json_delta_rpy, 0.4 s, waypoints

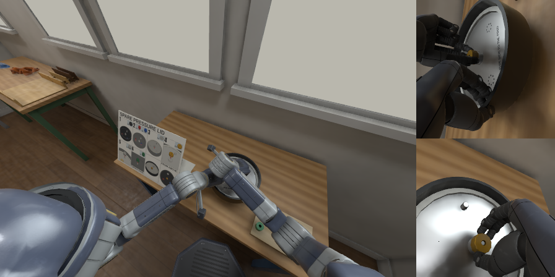R 453 -34 946, 0 1 -100, 73 -69 0, 24, tips 14 27 124, 24 66 125, 6 66 125, -10 42 56, -22 42 51. L 393 67 943, 36 21 -91, -50 87 0, 0, tips 15 -40 123, 23 -54 125, 7 -53 125, -10 -43 56, -22 -42 51. Base. Camera 110 20 1557, 65 15 -74, 23 -97 0

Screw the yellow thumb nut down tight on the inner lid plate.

{"right": {"position": {"x": 0.3, "y": 1.3, "z": 1.9}, "rotation": {"roll": -0.3, "pitch": 0.2, "yaw": -10.5}, "grip": 0.09, "thumb": {"thumb_x": 2.7, "thumb_y": 17.2, "thumb_z": -5.2}, "index": {"index_x": -1.7, "index_y": -8.5, "index_z": -3.1}, "middle": {"middle_x": -0.3, "middle_y": -7.2, "middle_z": -3.3}, "ring": {"ring_x": -0.2, "ring_y": 0.2, "ring_z": -0.1}, "little": {"little_x": 0.5, "little_y": -0.4, "little_z": 0.2}}, "left": {"position": {"x": -0.8, "y": -0.1, "z": 0.4}, "rotation": {"roll": 0.0, "pitch": 0.1, "yaw": 0.0}, "thumb": {"thumb_x": 0.4, "thumb_y": -18.1, "thumb_z": -7.4}, "index": {"index_x": -1.2, "index_y": 6.6, "index_z": -2.5}, "middle": {"middle_x": -1.7, "middle_y": 9.7, "middle_z": -5.4}, "ring": {"ring_x": -0.4, "ring_y": 0.5, "ring_z": -0.2}, "little": {"little_x": 0.7, "little_y": 0.8, "little_z": 0.4}}, "base": {"forward": 0.1, "left": 0.1, "turn_left": 0.0}}
